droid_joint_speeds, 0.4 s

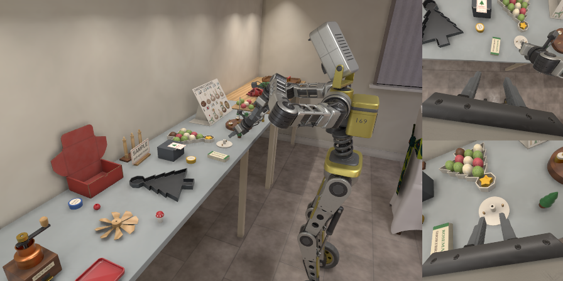R joints 84 8 -111 75 -139 66 98, 608 -32 85, 70 -13 -71, -18 -98 1, 30. L joints 109 61 -84 133 -94 86 63, 399 188 312, 49 -9 -87, -18 -98 0, 50. Torso joints 475. Base. Camera -16 1467 774, 42 -81 -41, -89 -46 -1

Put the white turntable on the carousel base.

[-0.20, -0.16, -0.02, -0.58, -0.01, -0.33, -0.19, 0.73, 0.00, 0.00, 0.00, 0.00, 0.00, 0.00, 0.00, 0.54, 0.000, 0.000, 0.000, 0.000]
